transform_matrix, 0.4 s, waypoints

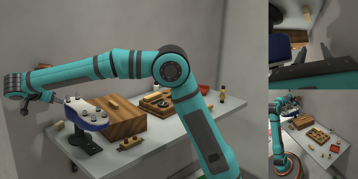R 558 562 145, 54 -61 -58, 75 66 0, 48. Camera -588 658 640, 86 -34 -38, -38 -92 -2
matrix: -0.385 0.751 0.537 0.558 0.436 0.661 -0.611 0.562 -0.814 -0.002 -0.581 0.145; gripper: 0.048

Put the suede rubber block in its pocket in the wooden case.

matrix: -0.382 0.744 0.549 0.558 0.425 0.669 -0.610 0.564 -0.820 0.000 -0.572 0.054
